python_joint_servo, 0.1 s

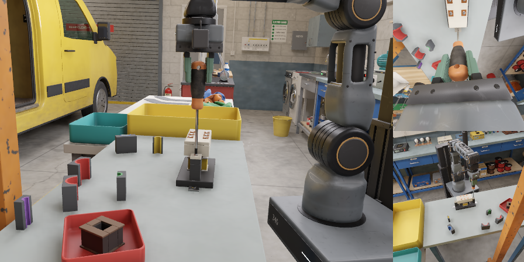R joints 2 -5 96 1 90 94, 403 -8 246, -1 2 -100, -99 10 2, 31. Torso joints 375. Base. Camera 535 723 298, -17 -96 -22, -98 17 4
arm.servo_j([0.035, -0.087, 1.676, 0.021, 1.567, 1.635])
arm.gripper.move(0.031)
torso.move(0.375)
base.move(0.000, 0.000, 0.000)

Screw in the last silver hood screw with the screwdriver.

arm.servo_j([0.031, -0.092, 1.690, 0.014, 1.551, 2.136])
arm.gripper.move(0.000)
